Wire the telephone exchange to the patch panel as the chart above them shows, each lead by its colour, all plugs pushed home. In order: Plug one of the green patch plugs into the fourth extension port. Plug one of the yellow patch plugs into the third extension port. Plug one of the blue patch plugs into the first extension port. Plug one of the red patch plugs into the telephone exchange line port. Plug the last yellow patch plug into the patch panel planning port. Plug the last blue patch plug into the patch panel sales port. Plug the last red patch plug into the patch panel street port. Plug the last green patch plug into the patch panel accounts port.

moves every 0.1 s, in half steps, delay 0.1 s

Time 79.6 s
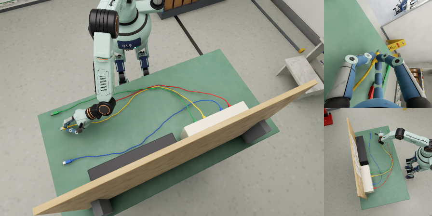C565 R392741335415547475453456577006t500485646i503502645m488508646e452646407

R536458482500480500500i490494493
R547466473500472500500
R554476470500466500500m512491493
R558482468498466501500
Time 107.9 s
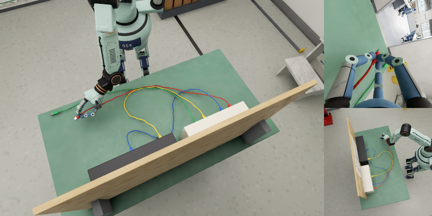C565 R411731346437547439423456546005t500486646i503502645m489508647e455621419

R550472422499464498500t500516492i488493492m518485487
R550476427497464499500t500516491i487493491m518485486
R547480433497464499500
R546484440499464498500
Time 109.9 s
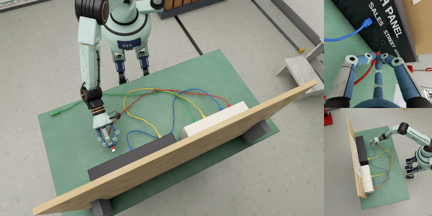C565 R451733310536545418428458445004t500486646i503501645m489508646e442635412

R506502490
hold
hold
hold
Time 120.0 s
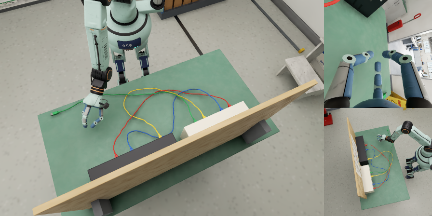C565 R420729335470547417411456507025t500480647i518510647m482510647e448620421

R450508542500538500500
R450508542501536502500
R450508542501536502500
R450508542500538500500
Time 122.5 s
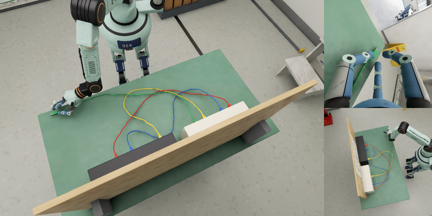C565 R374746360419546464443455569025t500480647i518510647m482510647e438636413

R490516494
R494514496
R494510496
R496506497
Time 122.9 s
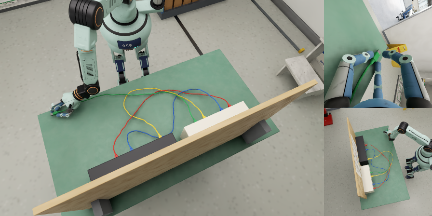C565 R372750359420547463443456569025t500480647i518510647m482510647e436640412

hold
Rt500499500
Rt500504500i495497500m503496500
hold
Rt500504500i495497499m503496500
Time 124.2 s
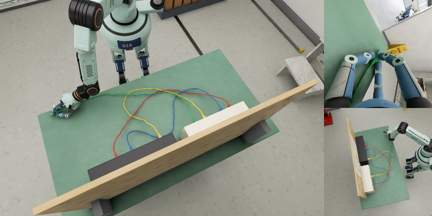C565 R371750358420547463443456569011t500483647i506503647m486509647e435640412

R500496500t500505499i498499498
R500490500
R500482500t500504498
R500478500i498499499m505495498
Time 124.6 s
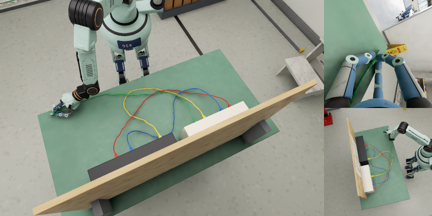C565 R371749358420547463443456569007t500485647i504502645m488509647e435639412

R500476500t500504498m505495497
R500478500
R500486500
hold
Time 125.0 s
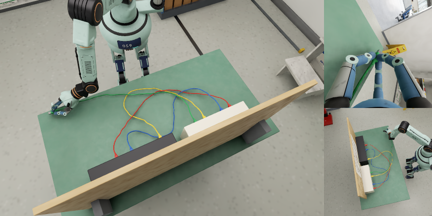C565 R371744358420547463442456569007t500485647i504502645m488509647e436635414

Rt500505498
hold
R500498500t500506497i497498498m507494496
R502480499t500511494i491495494m512491492
R505460493500496500500t500515493i487492491m517488489
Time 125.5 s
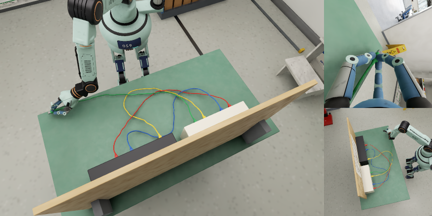C565 R371743358420547463443456569006t500485646i503502645m488509646e436635414

R515450477500490500500t500514493m517487489
R528452459500484500500i488493491
R542460438500476500500t500514492
R551468424500470500500m517487488
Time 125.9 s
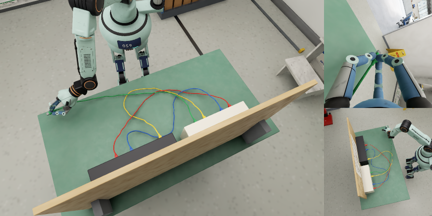C565 R376733351424547456436456563004t500486646i502501644m489509646e438627417

R553470419500468500500t500515492i487493491m518486488
R554468418499468498500m518486487
R556470417499466498500
R555472420499466498500m518485487
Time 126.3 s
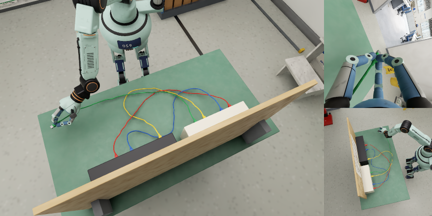C565 R388726332436547439423456547004t500486646i502501644m489509646e442625418

R555474422499464498500
R555476424499462498500
R556482433497462499500
R553488441497462499500
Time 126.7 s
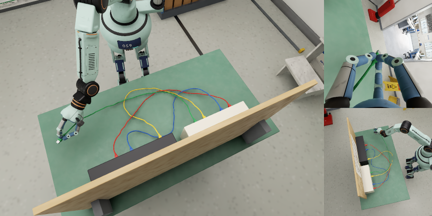C565 R400720315455547424413457525004t500486646i502501644m489508646e443625418

R551494451499462498500
R548498462499462498500
R546504472499462498500
R542512481499462498500
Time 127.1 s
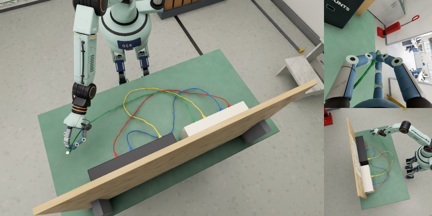C565 R411719304477546414410457501004t500486646i502501644m489508646e442627417

R540518491499462498500
R538524500499462498500t500516492i488493492m518484487
R538528508499462498500
R536532513501462497500
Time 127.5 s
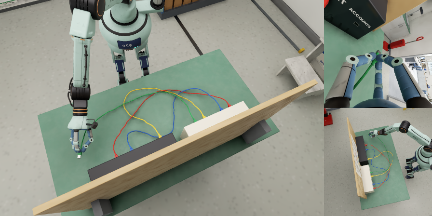C565 R421723302501546411413457476004t500486646i502501644m489508646e439630415

R534532514501462497500
R533530512499464498500
R531528511499468498500
R530524505501472497500
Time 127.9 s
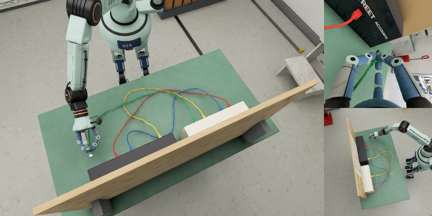C565 R429729305525546415422457454004t500486646i502501644m489508646e435636414

R528520490502478499500
R526516476500486500500t500516491i489494492m518484486
R522512473
R516506478
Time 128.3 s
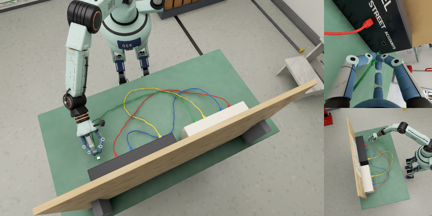C565 R435733301537546419429458444004t500486646i502501644m489508646e433643411

R507502487
hold
hold
hold
hold
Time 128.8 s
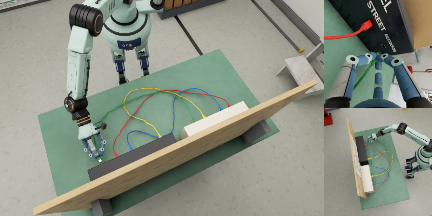C565 R437734299537546419429458444004t500486646i502501644m489508646e434646410

R503498492496500497500
R506498486495500496500i490494493m517483486
R507498483495500496500
R508498485495500496500
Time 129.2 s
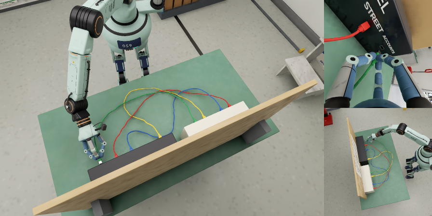C565 R437733297538543418428458445004t500486646i502501644m489508646e434647409

R507498487
R505500488
R505500488
R506500490
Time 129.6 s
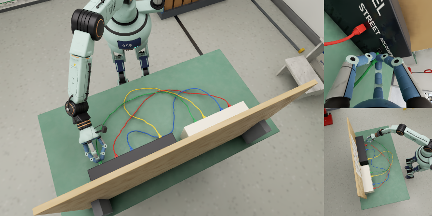C565 R439733294538541417428458445004t500486646i502501644m489508646e435650409

R506500490
R504500491t500517490i491495494m517482486
hold
hold
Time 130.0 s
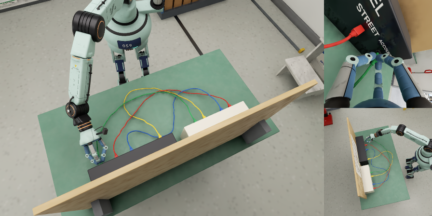C565 R439733292538541417427458445004t500486646i502501644m489508646e435651408

R503500496
R504500494t500521487i485492489m523480480
R507500487t500522486i484491488m524479479
R509502482
R509504482
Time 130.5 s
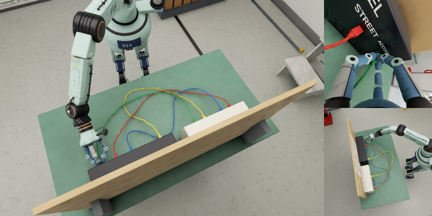C565 R440733291538541417427458445003t500487645i501501644m489508646e435652408

R511506481
Rt500520489i480489482m526484481
R507504487
R502502499
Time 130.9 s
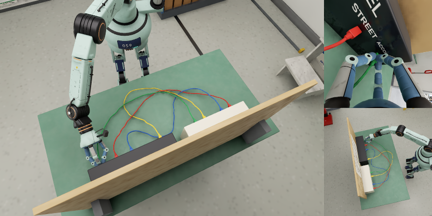C565 R440733290538541417427458445003t500486645i501501643m489508646e436654407

R501500502
R499500503
hold
Rt500516492i485491488m520486486
Rt500514493i487492490m518487488
hold
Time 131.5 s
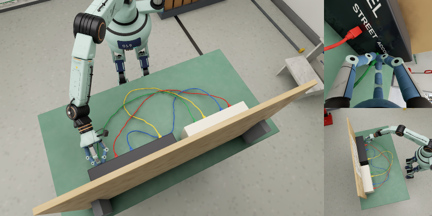C565 R440733290538541417427458445003t500486646i501501644m489508646e436653407

Ri486492489
hold
R499500503
hold
Rt500517491i484490487m520485485
Rt500519489i482489484m523484483
Rt500521488i479488482m525482480
hold
Rt500517491i483490486m521485485
Rt500506497i493496495m508494495
Rt500499500i501500500m499500500
Rt500497500i503501500m498501500
R499500503t500495500i504502500m496502500
hold
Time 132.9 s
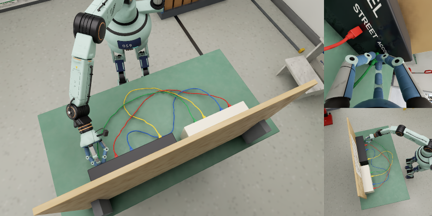C565 R440733290538541417427458445007t500484646i503502644m487510647e436653408

Rt500498500
Rt500501500i509505501m499499500
R498498501t500501500i509506502
R494486510i509505502
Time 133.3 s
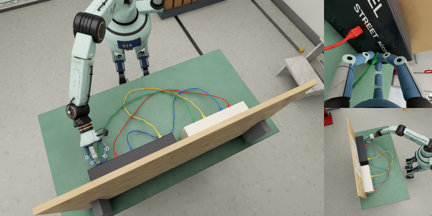C565 R440733291538541417427458445015t500481646i507504644m484511646e436653408

R490470521t500495500i509505501m496502500
R485454532t500484500i516509501m487507500
R481444541
R476438550
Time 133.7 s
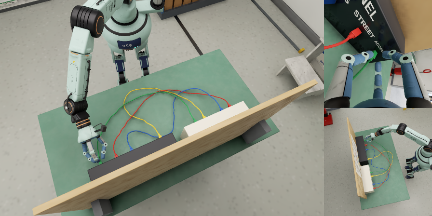C565 R438727295538541417427458446031t500476646i520511646m480512646e435645410

R472436555
R474438554
R476444549
R480454540
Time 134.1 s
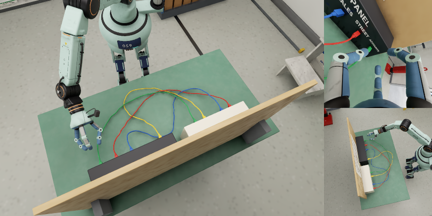C565 R433713307538541417427458446051t500466646i529517647m471517646e433628418

R483462533
R489470526
R491478518
R494488510
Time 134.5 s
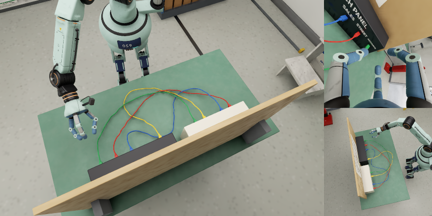C565 R429705314538541417427458446052t500466646i529517647m471517646e432619424

hold
hold
hold
hold
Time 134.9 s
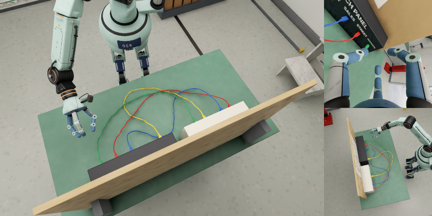C565 R429703316538541417427458445052t500466646i529517647m471517646e432618425

hold
hold
hold
hold
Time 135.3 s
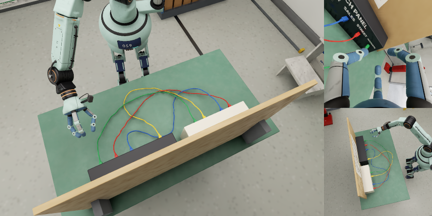C565 R429703316538541417427458445052t500466646i529517647m471517646e432618425

hold
hold
hold
hold
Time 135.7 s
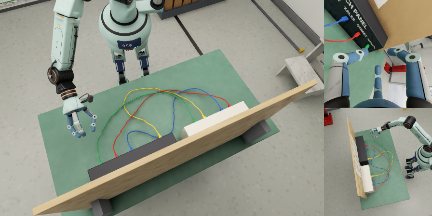C565 R429703316538541417427458445052t500466646i529517647m471517646e432618425

done
